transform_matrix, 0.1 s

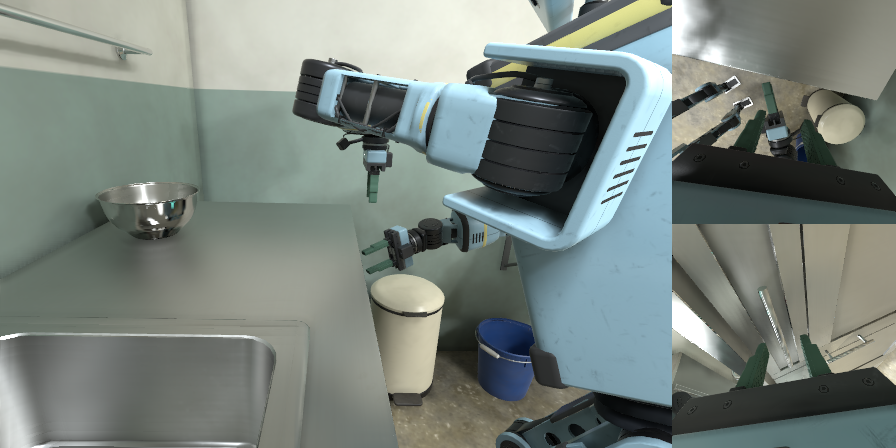R 491 21 810, 22 94 -24, -17 -20 -96, 45. L 525 -7 980, 0 1 -100, 77 -64 -1, 50. Base. Camera -118 658 1205, 72 -61 -32, -64 -77 3
right matrix: 0.960 -0.168 0.223 0.491 -0.256 -0.205 0.945 0.021 -0.113 -0.964 -0.240 0.810; gripper: 0.045
left matrix: 0.637 0.771 -0.002 0.525 0.771 -0.637 0.007 -0.007 0.004 -0.006 -1.000 0.980; gripper: 0.050
base: 0.000 0.000 0.000

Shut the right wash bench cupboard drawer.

right matrix: 0.961 -0.168 0.221 0.474 -0.253 -0.203 0.946 -0.001 -0.114 -0.965 -0.237 0.821
left matrix: 0.637 0.771 -0.002 0.525 0.771 -0.637 0.008 -0.007 0.004 -0.007 -1.000 0.980
